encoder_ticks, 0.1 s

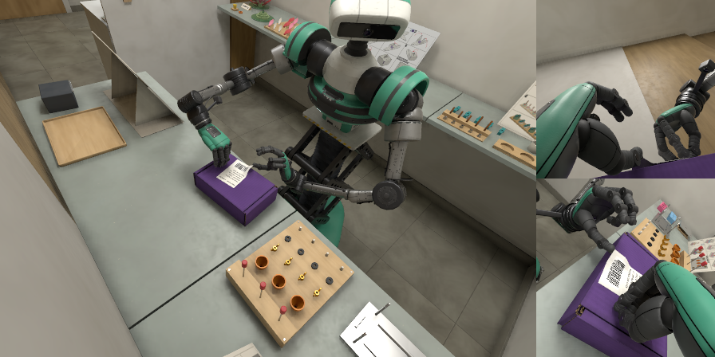R joints 57 33 -41 82 95 -88 -67, 508 -98 901, -2 14 -99, -20 97 14, 0, tips 12 42 120, 21 49 125, 3 49 124, -12 51 122, -28 53 109. L joints 35 34 -85 97 61 79 -41, 423 -13 930, 86 -47 19, 16 -9 -98, 44, tips 15 -17 124, 24 -76 125, 6 -76 125, -10 -41 66, -22 -39 59. Torso joints 238. Base. Camera 896 490 1574, -50 -47 -73, -76 65 11
2701,2423,1576,2986,3130,1047,1289,0,12,42,120,21,49,125,3,49,124,-12,51,122,-28,53,109,2452,2436,1085,3156,2747,2944,1584,44,15,-17,124,24,-76,125,6,-76,125,-10,-41,66,-22,-39,59,238,0,0,2048

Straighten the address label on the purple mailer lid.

2698,2420,1573,2977,3128,1047,1283,0,11,43,120,21,49,125,2,52,126,-12,51,122,-28,53,109,2473,2443,1079,3147,2736,2937,1634,42,15,-19,124,24,-76,125,6,-76,126,-10,-41,65,-22,-39,59,238,0,0,2048
